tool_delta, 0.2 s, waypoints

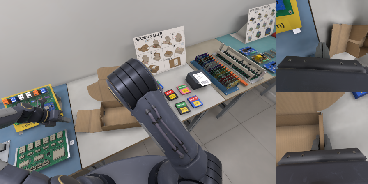R 13 715 418, -4 85 52, 99 -5 16, 13. L -401 700 338, 46 85 25, 87 -49 8, 1. Base. Head -10 52. Camera 1544, 0 79 62, 100 0 0

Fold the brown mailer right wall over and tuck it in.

R501500500503502501518 L500500501500500500505 B500500500 E499500
